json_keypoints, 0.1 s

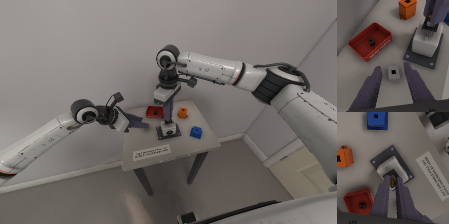R 499 -96 895, 0 0 -100, -74 67 1, 13. L 536 25 844, 34 -58 -74, -86 -51 0, 46. Base. Camera 150 -18 1272, 70 -16 -70, -22 -98 0
{"right": {"points": [499.6, -96.5, 1014.8, 511.2, -106.9, 894.7, 487.0, -85.0, 894.9]}, "left": {"points": [494.7, 95.0, 932.2, 507.2, 8.5, 843.6, 563.9, 42.0, 843.4]}, "base": [0.0, 0.0, 0.000]}

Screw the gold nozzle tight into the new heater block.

{"right": {"points": [498.5, -96.4, 1014.8, 506.7, -107.4, 894.7, 489.6, -84.2, 894.9]}, "left": {"points": [494.5, 95.1, 932.2, 507.1, 8.5, 843.7, 563.8, 42.0, 843.6]}, "base": [-0.1, 0.0, 0.000]}
